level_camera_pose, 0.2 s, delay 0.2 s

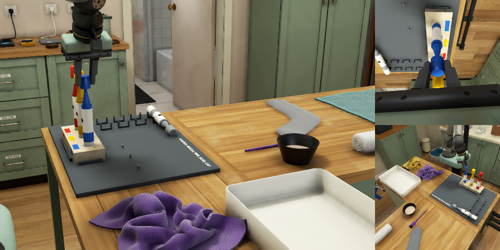R -255 301 1169, -17 94 30, -88 0 -48, 25. Base. Camera 524, 0 34 94, 100 0 0
R436575542483594530412500452025 B500500500

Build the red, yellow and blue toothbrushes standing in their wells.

R436576542484594530412500452041
